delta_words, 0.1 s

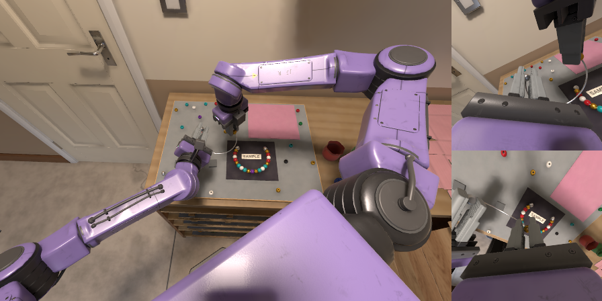R 20 534 413, 7 99 9, 75 -11 65, 14. L -76 532 409, 18 14 97, 81 54 -23, 13. Base. Head -32 58. Camera 1505, 0 85 53, 100 0 0

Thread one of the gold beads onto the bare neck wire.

R right 4 down 7 near 2 cw 1 tipleft 2 close 14 L right 0 close 13
